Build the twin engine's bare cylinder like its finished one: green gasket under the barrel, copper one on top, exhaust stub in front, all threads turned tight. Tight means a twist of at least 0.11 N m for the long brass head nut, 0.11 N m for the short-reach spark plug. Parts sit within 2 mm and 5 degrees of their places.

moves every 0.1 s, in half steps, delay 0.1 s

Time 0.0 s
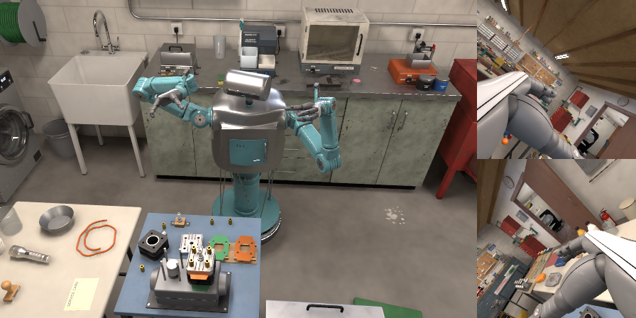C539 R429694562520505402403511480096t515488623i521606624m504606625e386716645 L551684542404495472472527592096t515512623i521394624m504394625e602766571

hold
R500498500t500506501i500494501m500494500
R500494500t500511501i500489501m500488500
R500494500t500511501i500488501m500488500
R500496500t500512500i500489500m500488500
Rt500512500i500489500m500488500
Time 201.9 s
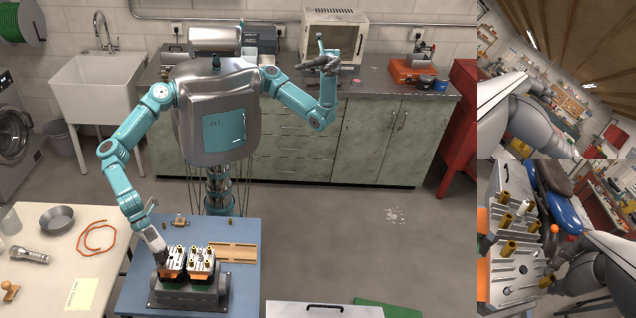C539 R433764437500600500566500425000t507539625i524555626m507545569e383715517 L554623502420495440441527577096t515512623i521394624m504394625e584704565

Rt510508498
Rt510509497i496492496
Ri496491496
Rt510511496
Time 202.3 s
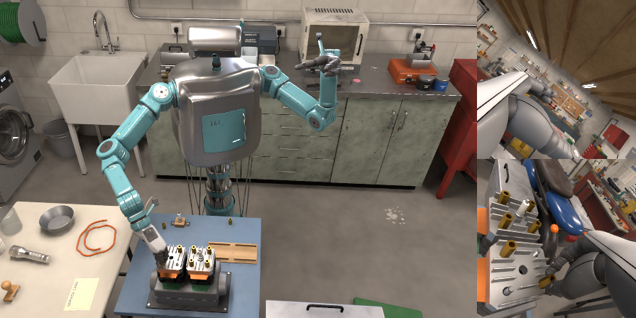C539 R433764437500600500566500425000t511536625i520558626m507545569e383715517 L554623502420495440441527577096t515512623i521394624m504394625e584704565

Ri498489496
Rt508513496i499489496
Ri499489496
Rt503499500i498503500
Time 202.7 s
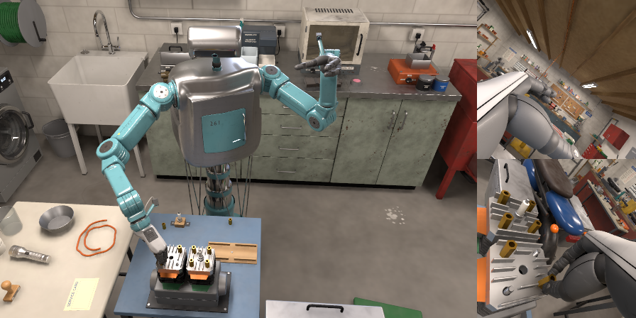C539 R433764437500600500566500425002t515535625i517558626m507545569e383715517 L554623502420495440441527577096t515512623i521394624m504394625e584704565

Rt502496500i499505500
Rt500497499i501504500
Rt495498499i505502500
Rt490502500i509499500
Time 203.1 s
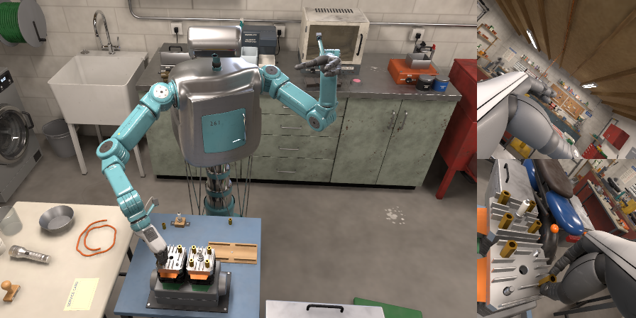C539 R433764437500600500566500425008t515531625i518563626m507545569e383715517 L554623502420495440441527577096t515512623i521394624m504394625e584704565

Rt488505500i510496500
Rt492506500i507494500
Rt500508499i501492499
Rt507510498i496490497
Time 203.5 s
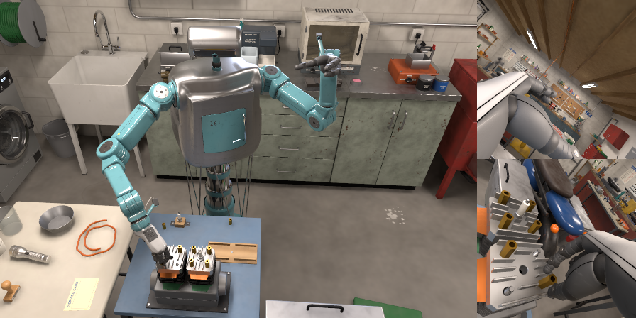C539 R433764437500600500566500425000t505537625i527557625m507545569e383715517 L554623502420495440441527577096t515512623i521394624m504394625e584704565

Rt509511498i494489496
Rt510507499i496493497
hold
Ri497493497
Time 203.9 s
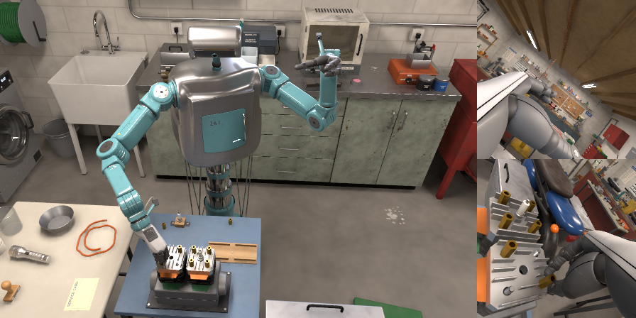C539 R433764437500600500566500425000t508538625i524556625m507545569e383715517 L554623502420495440441527577096t515512623i521394624m504394625e584704565

Rt509508498
Ri496491497
Rt509510497
Rt509510496i497490496
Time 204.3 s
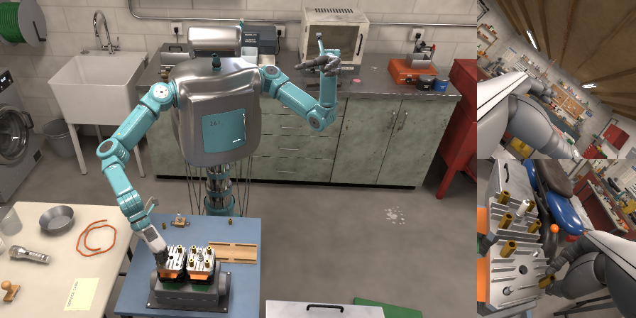C539 R433764437500600500566500425000t510536625i521558626m507545569e383715517 L554623502420495440441527577096t515512623i521394624m504394625e584704565

Rt509511496
hold
Rt501500500i499501500
Rt500497500i500504500
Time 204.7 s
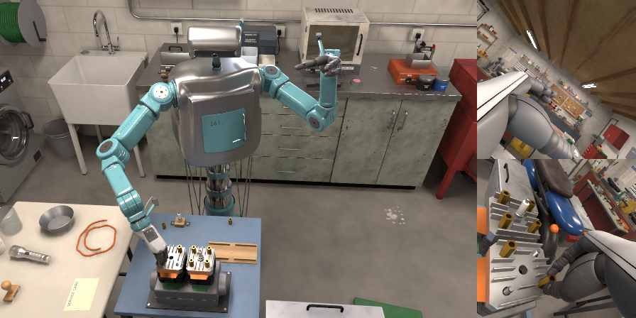C539 R433764437500600500566500425003t513534625i519559626m507545569e383715517 L554623502420495440441527577096t515512623i521394624m504394625e584704565

Rt500496500i501504500
Rt497498499i503502499
Rt494501500i506500500
Rt492504500i508497500
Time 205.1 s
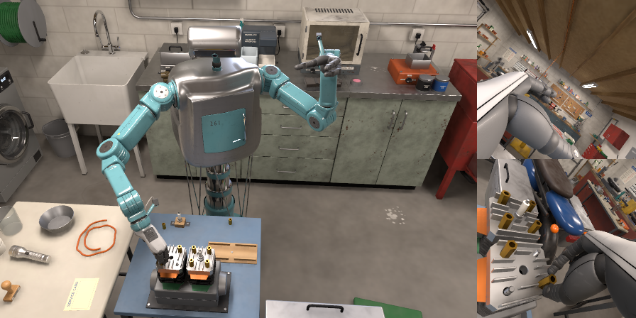C539 R433764437500600500566500425007t510532625i522562625m507545569e383715517 L554623502420495440441527577096t515512623i521394624m504394625e584704565

Rt493505500i507496500
Rt499507499i502494499
Rt505509499i497491498
Rt509511498i494489497
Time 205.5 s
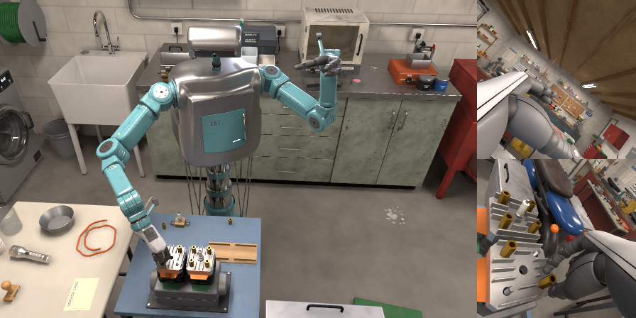C539 R433764437500600500566500425000t505538624i527555625m507545569e383715517 L554623502420495440441527577096t515512623i521394624m504394625e584704565

Rt511508499
hold
Rt509507499i497493497
hold
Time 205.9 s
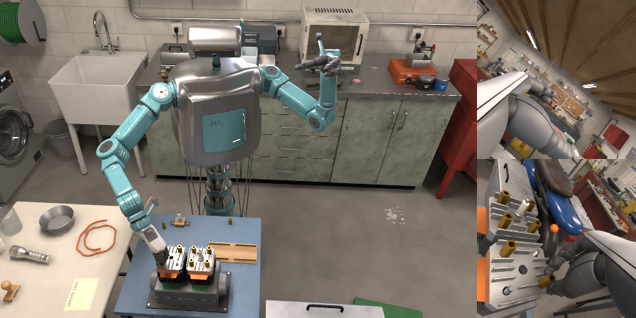C539 R433764437500600500566500425000t509538625i525556625m507545569e383715517 L554623502420495440441527577096t515512623i521394624m504394625e584704565

Ri497492497
hold
hold
Rt508509498
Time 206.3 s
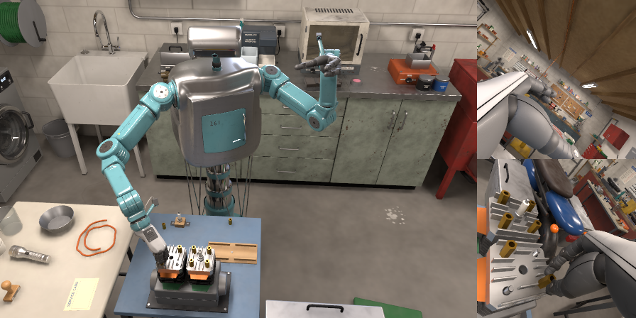C539 R433764437500600500566500425000t509537625i523557626m507545569e383715517 L554623502420495440441527577096t515512623i521394624m504394625e584704565

hold
Rt506511497i498489496
Rt502507498i499494498
Rt497501499i502500499
Rt496498500i504503500
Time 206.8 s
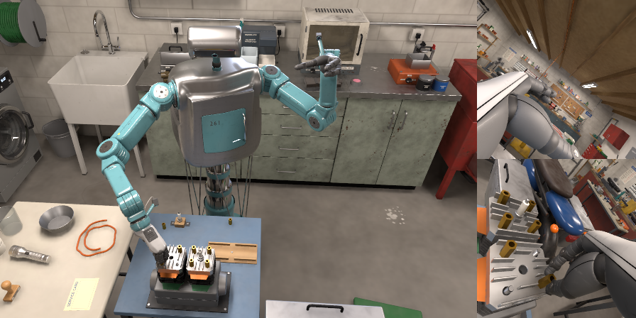C539 R433764437500600500566500425000t509537625i524557626m507545569e383715517 L554623502420495440441527577096t515512623i521394624m504394625e584704565

Rt498497500i501504500
Rt504496500i497505500
Rt508495500i493504500
Rt509496500i492503500
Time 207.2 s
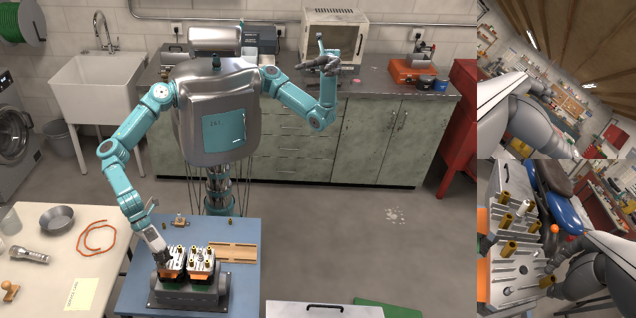C539 R434765437500600500566500425005t508534625i524561625m507545569e383715517 L554623502420495440441527577096t515512623i521394624m504394625e584704565

Rt499501500i500499500
Rt500500499i497500500m499499504
Rt502499499i496501500m499499505
Ri496501500
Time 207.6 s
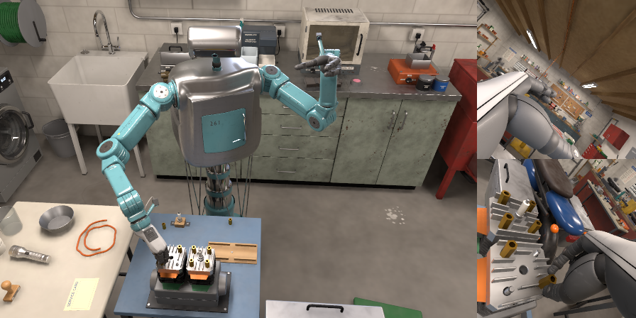C539 R433764437500600500566500425007t512532625i519562625m506544572e383715517 L554623502420495440441527577096t515512623i521394624m504394625e584704565

R500500500500494500500t502498500i499502500
R500500500500486500500i499501500
R500500500500484500500
R500500500500484500500
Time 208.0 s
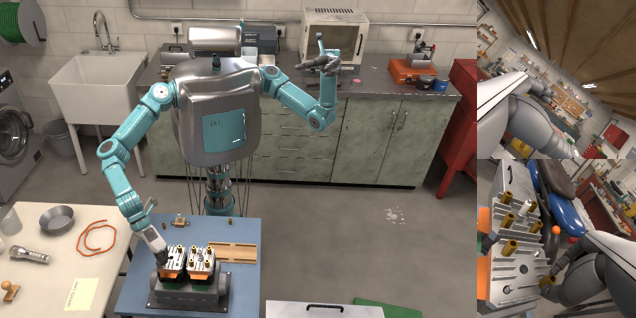C539 R433765437500600500571500429009t515530624i516564625m506544574e384715516 L554623502420495440441527577096t515512623i521394624m504394625e584704565

R500500500500488500500
hold
hold
Rt500501500i500499500
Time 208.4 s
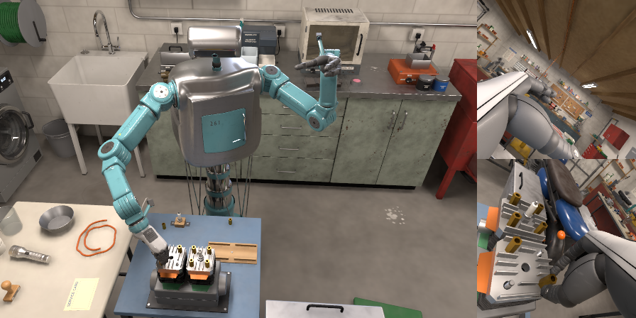C539 R433765437500600500575500434010t515530624i515564625m506544574e385715516 L554623502420495440441527577096t515512623i521394624m504394625e584704565

Rt500505500i500495500
hold
Rt500505500i500495500
Rt501503499i501496499
Rt501509497i502491497m500500498
Rt502514495i503486495m500500497
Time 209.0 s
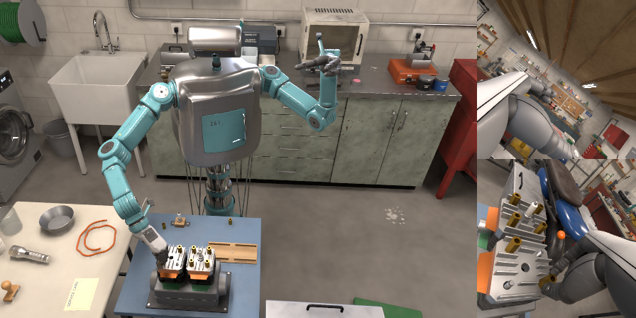C539 R433764437500600500575500434004t515533625i516561626m506544574e385715516 L554623502420495440441527577096t515512623i521394624m504394625e584704565

R502500500t501515495i502485495m500500497
Rt501515495i502485494m500500497
Rt502515495m500500497
Rm500500497
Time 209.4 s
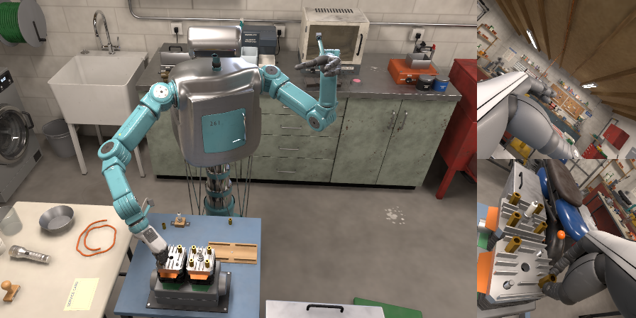C539 R433765437500600500575500434002t514534624i516559625m506544570e385715516 L554623502420495440441527577096t515512623i521394624m504394625e584704565

Ri502486495m500500497
Ri502487496m500500497
Rt503510497i501492498m500500497
Rt503507498i501495498m500500497
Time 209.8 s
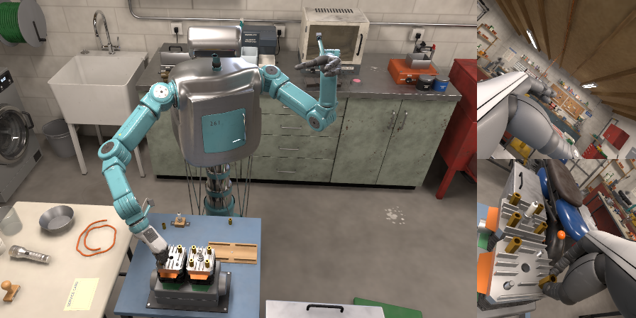C539 R434765437500600500575500434003t514534624i516559625m506544567e385715516 L554623502420495440441527577096t515512623i521394624m504394625e584704565

Rm500500497
Rt502507498m500501498
Rt501507498
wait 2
Rt501513496i502488496m500500501
Rt500499500i500501500m500500502
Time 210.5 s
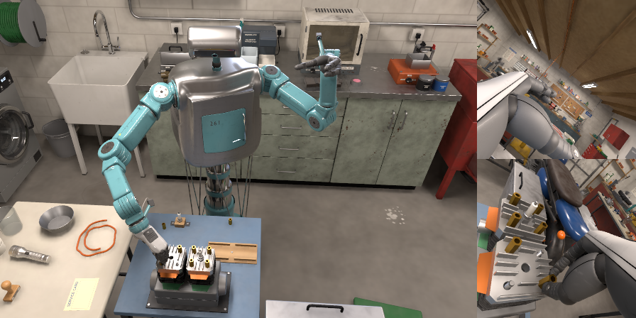C539 R434765437500600500575500434004t515534624i516559625m506545563e385715516 L554623502420495440441527577096t515512623i521394624m504394625e584704565

Rt499495500i500505500m500500503
Rt496496500i504504500
Rt491500500i508501500m500500502
Rt489504500i510496500m500500502
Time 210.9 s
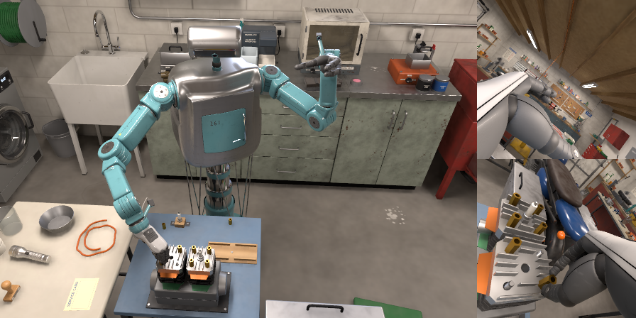C539 R434764437500600500575500434009t513530624i519563625m506545566e385715516 L554623502420495440441527577096t515512623i521394624m504394625e584704565

Rt491506500i509495500
Rt499508500i503493499m500500502
Rt507512499i496488497
Rt512515497i493485495
